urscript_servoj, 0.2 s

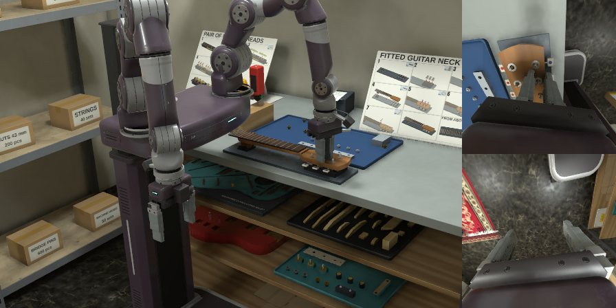R joints 32 20 30 119 0 11 -32, 301 -338 86, 0 0 -100, 0 100 0, 94. L joints 12 23 35 112 0 10 149, 356 253 64, 1 0 -100, -33 -95 0, 21. Torso joints 742. Base. Camera 1188 -1164 767, -60 70 -39, 77 63 -5
servoj([0.5565, 0.3512, 0.5225, 2.0840, 0.0025, 0.1849, -0.5590]) # right
rq_move(0) # right
servoj([0.2155, 0.4036, 0.6029, 1.9462, 0.0018, 0.1787, 2.5928]) # left
rq_move(197) # left
set_torso([0.742])
set_base([0.000, 0.000, 0.0000])

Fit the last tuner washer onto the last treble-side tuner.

servoj([0.5570, 0.3506, 0.5227, 2.0847, 0.0030, 0.1845, -0.5600]) # right
servoj([0.2145, 0.3577, 0.5823, 1.9722, 0.0016, 0.2189, 2.5942]) # left
